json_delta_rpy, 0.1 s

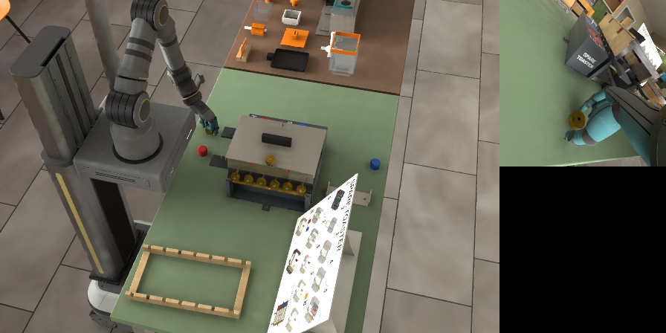R 188 249 17, 0 0 -100, 87 -50 0, 28, tips 13 12 105, 13 67 106, 5 37 62. Base. Camera 730 -1027 1458, -19 61 -77, 96 27 -3

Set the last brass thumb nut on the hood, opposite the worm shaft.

{"arm": {"grip": 0.32, "thumb": {"thumb_x": 0.1, "thumb_y": 3.1, "thumb_z": -0.3}, "index": {"index_x": -0.2, "index_y": -3.1, "index_z": 0.1}}}
